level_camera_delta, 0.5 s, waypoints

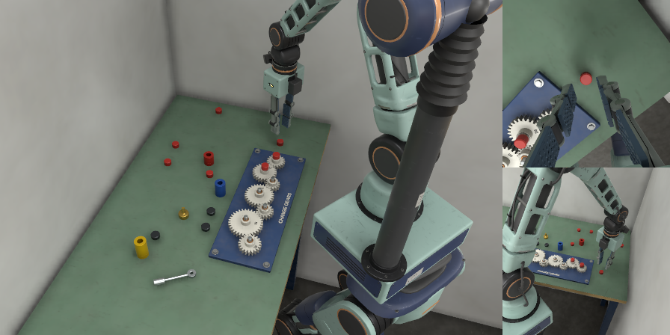R 98 916 1113, 1 100 0, 72 -1 69, 32. Camera 992, 1 70 71, 100 -2 0

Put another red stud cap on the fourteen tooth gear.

R499553500500500501500
